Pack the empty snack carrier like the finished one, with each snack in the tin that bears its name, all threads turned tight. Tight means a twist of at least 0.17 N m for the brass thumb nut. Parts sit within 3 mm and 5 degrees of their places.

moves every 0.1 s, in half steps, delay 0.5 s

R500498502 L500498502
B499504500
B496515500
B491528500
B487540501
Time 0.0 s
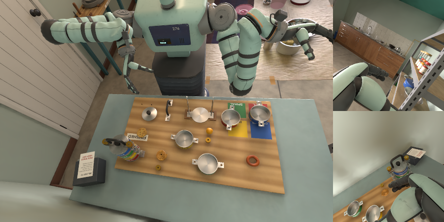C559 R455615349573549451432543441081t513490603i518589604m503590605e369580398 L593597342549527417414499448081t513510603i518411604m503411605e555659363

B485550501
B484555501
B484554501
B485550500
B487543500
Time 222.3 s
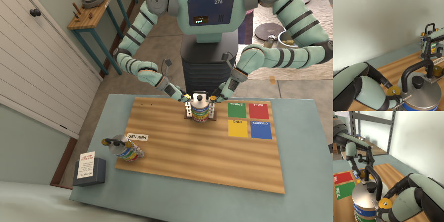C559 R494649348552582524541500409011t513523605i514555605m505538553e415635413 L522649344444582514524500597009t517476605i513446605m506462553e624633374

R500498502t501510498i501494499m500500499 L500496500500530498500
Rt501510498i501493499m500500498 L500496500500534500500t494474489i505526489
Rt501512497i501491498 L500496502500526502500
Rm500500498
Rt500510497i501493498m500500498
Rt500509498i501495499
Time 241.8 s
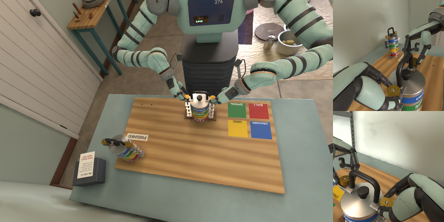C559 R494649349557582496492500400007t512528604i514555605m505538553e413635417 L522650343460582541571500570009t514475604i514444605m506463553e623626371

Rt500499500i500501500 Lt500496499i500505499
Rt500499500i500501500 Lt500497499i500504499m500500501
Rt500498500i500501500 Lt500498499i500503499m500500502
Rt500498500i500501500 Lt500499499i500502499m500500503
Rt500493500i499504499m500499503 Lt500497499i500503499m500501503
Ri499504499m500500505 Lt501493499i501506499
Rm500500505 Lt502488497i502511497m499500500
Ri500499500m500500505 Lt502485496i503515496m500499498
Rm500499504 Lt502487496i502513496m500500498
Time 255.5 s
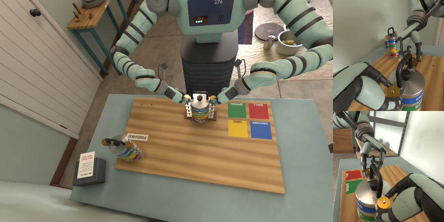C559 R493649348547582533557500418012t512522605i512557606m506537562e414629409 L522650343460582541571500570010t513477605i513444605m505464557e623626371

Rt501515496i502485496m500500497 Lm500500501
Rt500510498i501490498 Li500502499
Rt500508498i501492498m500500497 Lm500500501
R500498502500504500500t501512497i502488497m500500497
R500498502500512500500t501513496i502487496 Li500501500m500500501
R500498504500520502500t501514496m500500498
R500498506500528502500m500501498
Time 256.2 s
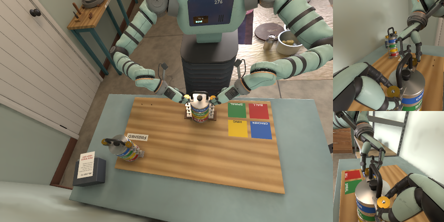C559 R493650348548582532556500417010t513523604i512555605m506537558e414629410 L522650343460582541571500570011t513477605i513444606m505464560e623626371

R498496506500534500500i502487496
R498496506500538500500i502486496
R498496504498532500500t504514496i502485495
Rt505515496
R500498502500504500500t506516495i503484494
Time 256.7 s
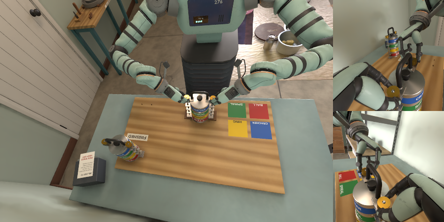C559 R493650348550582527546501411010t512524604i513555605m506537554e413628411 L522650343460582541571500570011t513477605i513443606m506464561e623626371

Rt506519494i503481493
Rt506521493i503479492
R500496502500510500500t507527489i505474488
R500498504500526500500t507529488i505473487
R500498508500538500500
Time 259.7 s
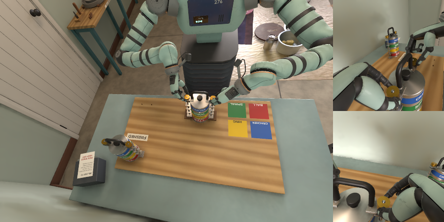C559 R493650349551582474454500411009t512525604i514554605m506538553e417637412 L522650343460582541571500570010t513477605i513443606m506464561e623626371

R504498502500528500500t513525490i503476490
R502498502500528500500e544532485
R502496502500520500500t512526489i503475489
Rt511526489i504477491
Rt511525490i504478491
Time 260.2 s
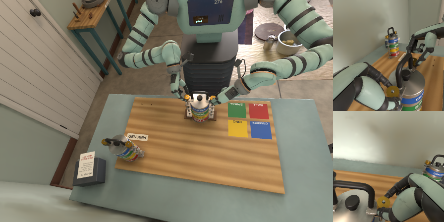C559 R493650349548582469446500416009t512525604i515554606m506538553e419639411 L522650343460582541571500570010t513477605i513443606m506464561e623626371

hold
Rt508527488i501472486
Rt507522491i500475488
Rt503509498i500490497
Rt501500500i502501500
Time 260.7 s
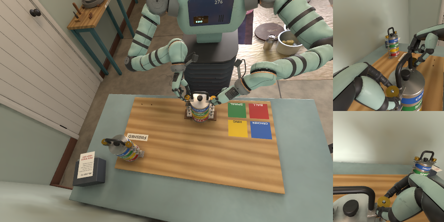C559 R493650349543582462434500425009t515525604i516555606m506538553e427644408 L522650343460582541571500570010t512477605i513443606m506464561e623626371

Rt502499500i502502500
Rt502499500i501502500
R500498502t502498500i501502500
R500498502t501495499i501505500m500500501
Rt500495500i499504500m500499504
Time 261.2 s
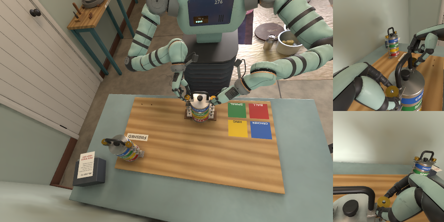C559 R493650349543582462434500425010t514524604i515555606m506538553e427644408 L522650343460582541571500570010t512477605i513443606m506464561e623626371

Rt498496500i497502500m500500505
Rt498499500i497501500m500500505
Rt498500500i497500500m500500505
hold
Rm500499503
hold
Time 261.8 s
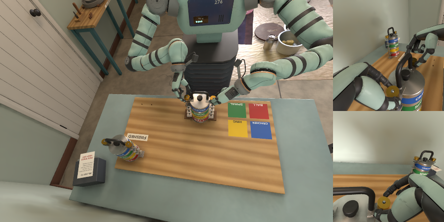C559 R493650349543582462433500426018t515519604i517560606m506538554e427644408 L522650343460582541571500570011t513477605i513443606m506464561e623626371

hold
R498500498502456500500e461490533
R498500494502410500500
R494494494500396500500
R494494494500396498500
R498494492498396496500e478458496
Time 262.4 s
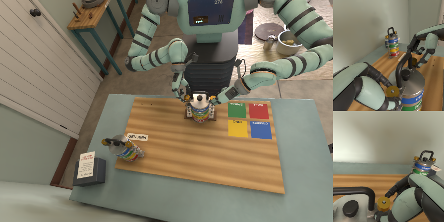C559 R493650349543582462433500426019t513517604i513561606m506536562e427644408 L522650343460582541571500570011t513477605i513443606m506464561e623626371

R500492490498404496500e505478472
R500490494498440496500e511490474
Rt500503500i500496500
Rt500505500i500495500
R500496504500502500500
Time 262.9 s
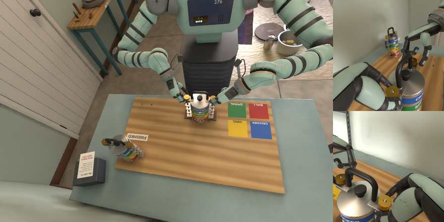C559 R493651349556583502500502400019t513517604i513561606m506536562e412634416 L522650343460582541571500570011t512477605i513443606m506464561e623626371

R500498502500504500500t500501500i500497499
R502498502t500506499i501492498m500500499
Rt501511497i502487496m500500497
Rt501515496i502484495
Rm500500497
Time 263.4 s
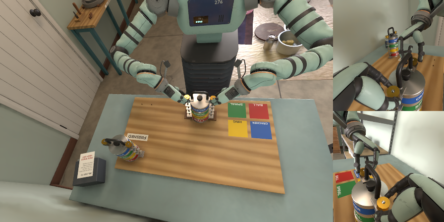C559 R493649348551582526544500410015t513519604i513558606m506536562e413630412 L522650343460582541571500570011t513477605i513443606m506464561e623626371

R500496502500498500500m500500497
Rt501512497i502488497
Rt501509497i502490497m500500497
Rt500507498i501493498 Lt500499500
Rt500504499i501495499m500500497 Li500501500
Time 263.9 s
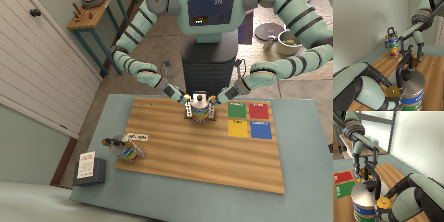C559 R493650348551582525543501410010t513523604i513554605m506536559e413630413 L522650343460582541571500570011t513477605i513443606m506464561e623626371

Rt500503499i501496499m500501499 Lt500501500i500499500
Lt500501500i500498500
Ri500496499m500500501 Lt500502500i500498500
Rt500505499i500495499 Lt500503500i500497500
Rt500509499i501491498 Lt500505500i500496500
Rt500510498m500501499 Li500497500m500500501
Rt500509498 Li500499500
Rt500506498i501493498m500501498 Lt500501500
Rt500504499i501495499m499500500
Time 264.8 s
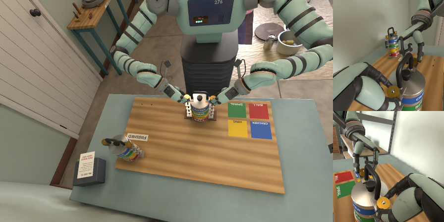C559 R493650348551582525543501410011t513522604i513554605m506537555e413630412 L522650343460582541571500570013t513479605i513441606m506464561e623626371

Rt500503500i500496499m500499501
Rt500502500i500497499m500499503
Rt500502500m500499503
Rt500502500i500498500m500500504
Rt500501500 L500498504498492500500
Ri500498500m500500503 L502498508500458500500e512506512
L504498512500424500500e512520518
Rm500500502 L502498514500408500500e488536510
L500496510500404500500e456546497
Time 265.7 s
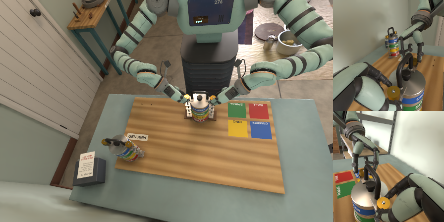C559 R493649348551582525543501410011t513522605i513555605m506536556e413630412 L522650343460582541571500570019t512483605i513439606m506464562e623626371

L498496508498402500500
L496496508498408500500
L496494506498444500500e428542495
Rm500500501 Le470526505
Rt499501499
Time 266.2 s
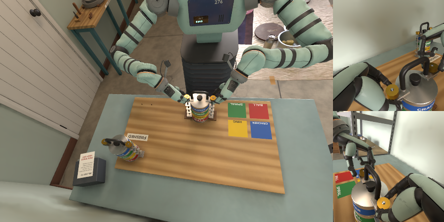C559 R493649348551582525543501410012t513521605i512555606m506536560e413630412 L522650344444582513521499598019t512483605i513439606m506464562e624630373

hold
hold
Rt500501500
hold
L502496502500502500500
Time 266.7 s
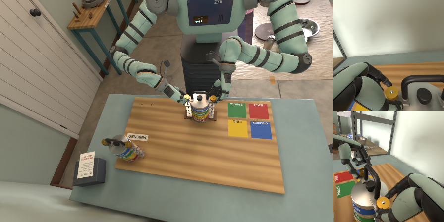C559 R493649348551582525544501410012t513521605i512555606m506536561e413630412 L521649344445582482469500595019t512483605i513439606m506464562e607642372

Lt500495500i500504500
L502498502500502500500t500493500i500506500
L500498504t500493500i500507500
Lt500494499i500507499
hold
Lt501490497i502511497m500500498
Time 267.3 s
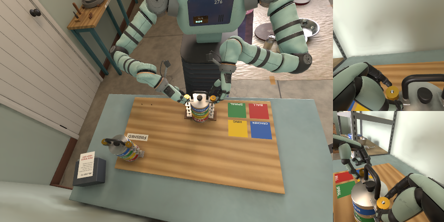C559 R493649348551582525543501410012t513521604i512555606m506536561e413630412 L522649344445582483470500595019t512483605i513439606m506464562e607642372

Lt502484495i503517494m500500497
hold
L502496502t501484495i502518494m500500497
Lm500500497
Lt500489497i501512497
Lt501488497m500500497
L502496502498502500500t501484495i503516495
Lt501486496i502514496m500500498
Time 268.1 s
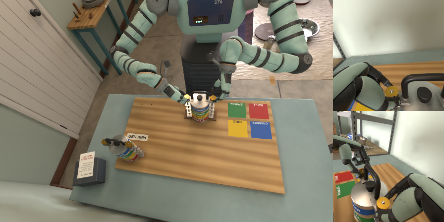C559 R493649348551582525543501410012t513521604i512555606m506536561e413630412 L521650344445582483471500596009t513476604i513445605m506464559e608642372

L502496502500502500500m500499498
L502496502500504500500t501487496
L502496502500512500500
L502496502500520500500t501485495i503515495m500499499
L504496500500528500500
L502496500500530500500t500483494i503517494
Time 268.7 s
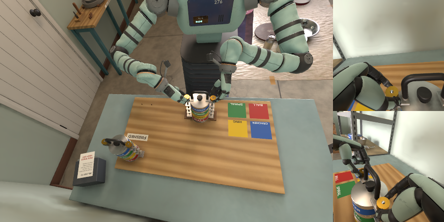C559 R493649348551582525543501410012t513521604i512555606m506536561e413630412 L521650344445582483472501596009t513476605i513445606m506464555e608642372

L502496502500520500500t500479492i503520492
L502496502t500476491i504523491
Lt500474489i504526489
Lt501471487i506528487
L502496502500502500500
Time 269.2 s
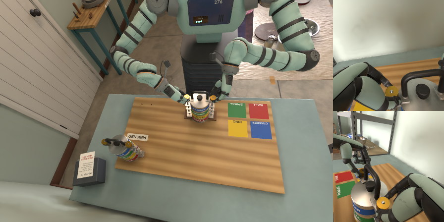C559 R493649348551582525544501410012t513521605i512555606m506536561e413630412 L521650344443582492486500599010t514476605i513446605m506462553e614639373

L504494502500512500500t500472488
L504494500500522502500i505527487
L504494500500516502500t499473489i505526488
Lt498475489i504524489
Ri500498499 L504494504500502500500
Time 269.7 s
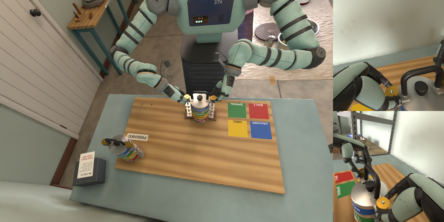C559 R493649348551582525543501410012t513521605i512555606m506536561e413630412 L521650344443582497495500600009t515475604i513446605m506462552e616637373

Lt497476490i503523490
Lt499476490i502521490
Rt500501500i500501500m499500501 Lt502483493i500514493
Li501514493
Ri500501500 Li502513494
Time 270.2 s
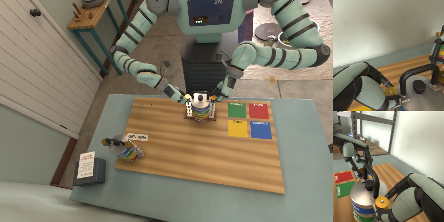C559 R493650348551582525544501410012t513521605i512555606m506536561e413630412 L522650344443582502505500600008t516475604i514447605m506462552e619636374

Lt502485494i501513494
Lt502490497i501508497
Lt502493498i501506498
Rt500499500 Lt501497499i499503499
Rt500494500i501506500 Lt501499500i499500500
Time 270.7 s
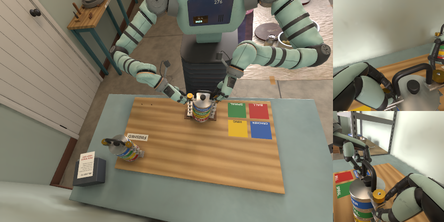C559 R493649348551582525543501410011t513522604i513556605m505537562e413630412 L522649344443582503505500600000t513467602i515456602m506462552e620635374

R502496502498502498500t500493500i501508500 Lt500501501i499499501m500500501
Rt500495500i501508500 Lt500502501i499498501m500501503
R502494502i500503500 Li500498501m500501504
R502494502i499500500 Lt500502500m500501504
R502492502i499498500 Lt500503501i499497501m500500504
R506490502 Lm500500504
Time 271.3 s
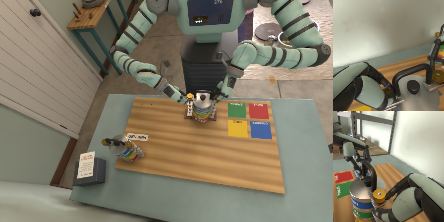C559 R493649348551582525543501410013t513521604i513557605m505537562e413630412 L522649344443582503506500600000t513468603i514455603m506462552e620635373

R512492502
R518494504 Lm499500502
R518494504 Lm499500502
R514494504
Lm500500501
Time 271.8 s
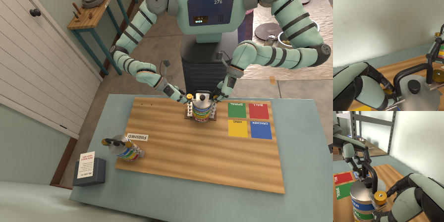C559 R493649348552582524543499410021t513516604i513564605m505537562e413630413 L522649344443582503505500600001t513471604i514451605m506463557e620635373

hold
hold
R500498500500500502500
R498498500
R498498502 Lt500501500i500499500
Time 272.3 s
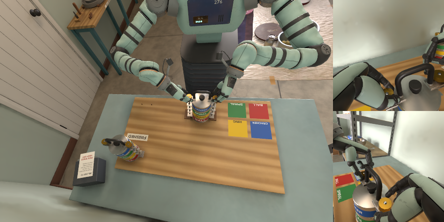C559 R496648348552582524543500410021t513516604i513563605m505536562e414630411 L522649344443582503505500600004t513473605i513449606m505463561e620635373

R496498502 Lt500502500i500498500
R496498502 Lt500503500i500497500
R496500502 L502498502t500503500i500497500
R496502502 Lt499506500i499494500
R496502502 Lt499510499i499491499
R496502502 Lt499509499i500492499m500500501
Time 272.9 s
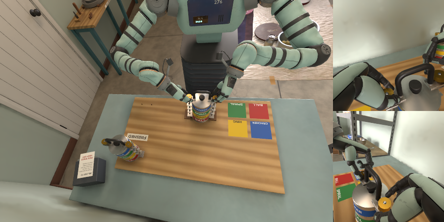C559 R496648348552582524543500410021t513516604i513563605m505536562e414630411 L522649344443582503505500600004t513473605i513449606m505463561e620635373

R496502500 Lt500504499i500496499
hold
R500500502 Lt500498500i500501500
hold
hold
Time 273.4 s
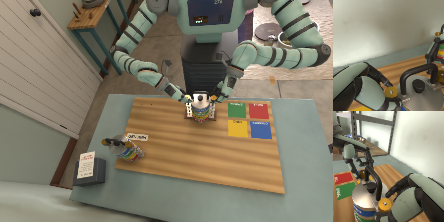C559 R494649348552582524543500410021t513516604i513563605m505536562e413630412 L522649344443582503505500600016t513480605i513441606m505463561e620635374

hold
R500496502500494500500 L504498506500478500500t500499500i500502500
R500496500502488500500t500505499i500495499 L508498508500456498500t500496500i500503500
Rt500501500i500498500 L504498506500446498500t500499500i500501500
Rt500505499i500495499m500500499 L498496506500446500500t500496500i500504500e420558508
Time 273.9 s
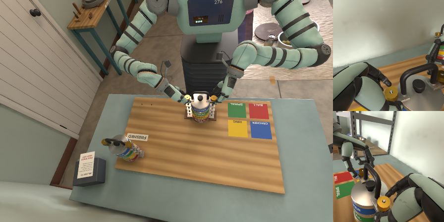C559 R493650348552582524543500410021t513516604i513563605m505536562e413630413 L522650344443582503505500600021t513484604i513437605m505463562e620635374

R500496502498502500500t500501500i500499500m501500500 L498496506498466500500t500501500i500500501e438556519
Rt500503500i500496500 L500496504e472532517
Rt500502501m500500501 Li500499500e488518510
Rt500501500i500498500 L502498502500502500500e494514508
Rt500505499i500495499m500500499 Le498508506
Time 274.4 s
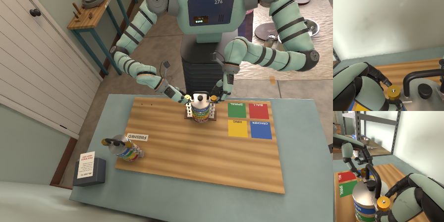C559 R493650348550582528547501412018t513518604i513561605m505536562e414630411 L523650344445582485474500596017t513481604i513439605m505463562e612640373

Rt501512497i502488497m500500497
Rt501516496i502485496 L502496502
Rt501514496i502486496m500500497
Rt501514496i502485496m500500497
hold
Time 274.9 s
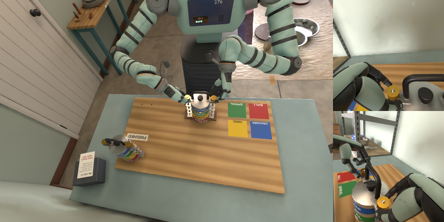C559 R493649348551582527547500412013t513521604i513557605m505536562e414630412 L523650344446582480465500594018t513482604i513439605m505463562e603649377

Rt501513496i502487496m500500497
Rt500510497i501489496
Rt500506499i500493498m500500497
Rt500505499i500494499
Rt500506499m500501498 Lt500495500i500505500
L502498502500502502500
Rt500504499i501495499 Li500505500
Rt500502499i501497499m500500501 L500496502500500500500t500496500i499500500
